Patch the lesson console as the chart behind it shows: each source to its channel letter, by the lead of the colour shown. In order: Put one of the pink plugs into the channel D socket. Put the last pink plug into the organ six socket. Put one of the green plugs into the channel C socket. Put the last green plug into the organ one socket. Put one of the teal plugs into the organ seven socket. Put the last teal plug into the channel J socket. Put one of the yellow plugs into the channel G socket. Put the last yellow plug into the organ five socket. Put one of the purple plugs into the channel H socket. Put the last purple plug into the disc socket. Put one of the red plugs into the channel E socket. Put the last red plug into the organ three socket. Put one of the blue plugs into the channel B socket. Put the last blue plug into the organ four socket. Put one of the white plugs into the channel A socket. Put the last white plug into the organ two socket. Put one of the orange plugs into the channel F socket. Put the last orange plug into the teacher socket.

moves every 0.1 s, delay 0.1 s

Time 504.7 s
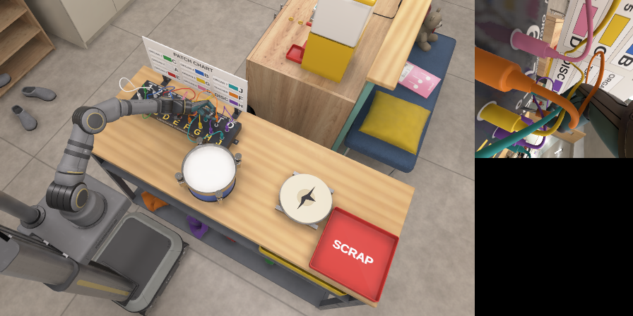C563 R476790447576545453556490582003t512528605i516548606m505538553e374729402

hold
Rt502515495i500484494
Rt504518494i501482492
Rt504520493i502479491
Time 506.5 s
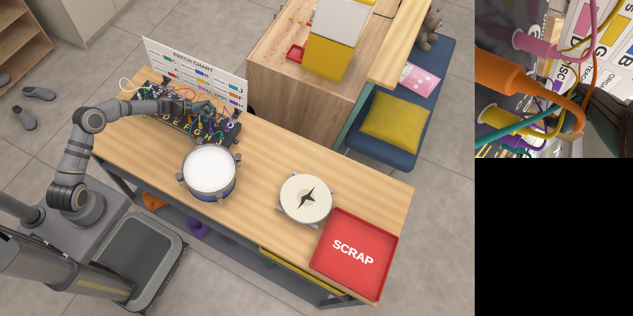C563 R476790447577544454556489582001t507529604i514547606m505538553e373730403

Rt507514496i502486495
hold
hold
hold
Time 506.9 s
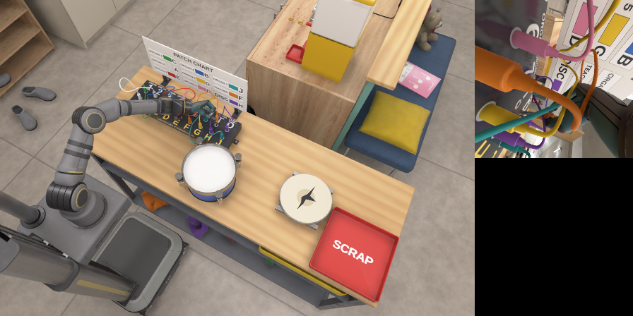C563 R476789447577544454556489582002t509528605i515547606m505538553e373730403

hold
hold
R499499501506500500500
R497499502511500499500
R496501502513500499500
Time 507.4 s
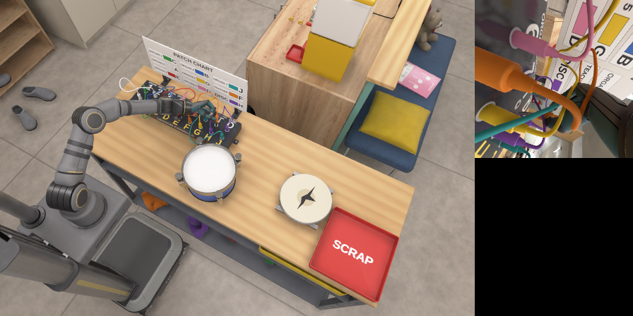C563 R476789447577544454556488582002t509528605i516547606m505538553e373730403

R496504502510500499500
R498506501506500499500
R500507500
R500506499
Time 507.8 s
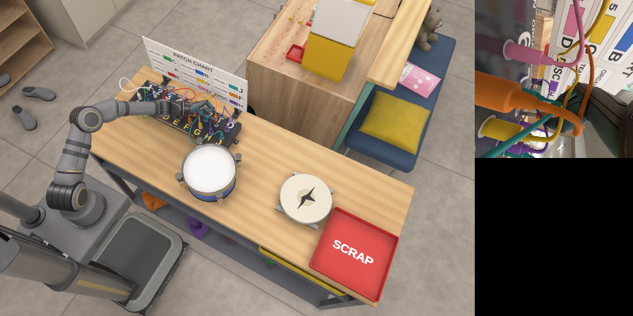C563 R474790448577549460556478580002t509528605i516547606m505538553e371730404

hold
Rt506518495i501483493
Rt506520493i501480491
Rt507522491i502477489
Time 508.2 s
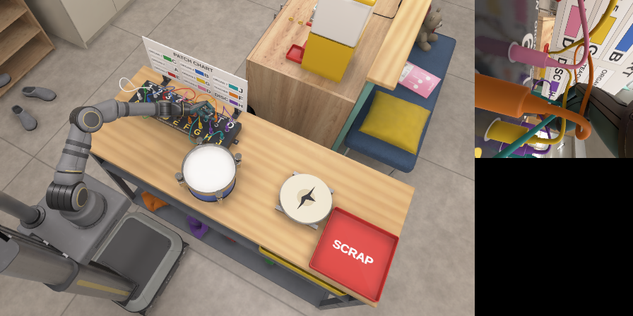C563 R474791448578549460555477580002t508528604i515548606m505538553e370731404

Rt507525490i503475488
Rt508527488i504472485
Rt509528488i505471485
hold
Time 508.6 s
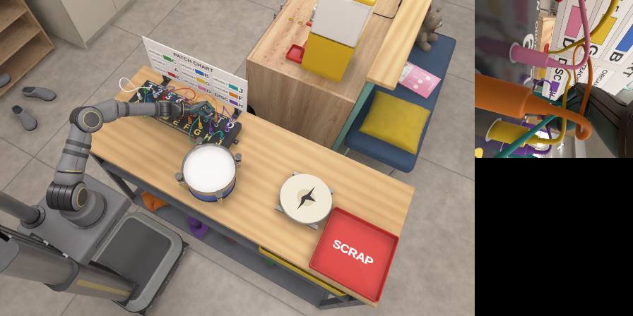C563 R474791448578549460555477580001t507529604i514547606m505538553e370731404

R501499500
R501494500
R501490500
Rt509525491i505476489
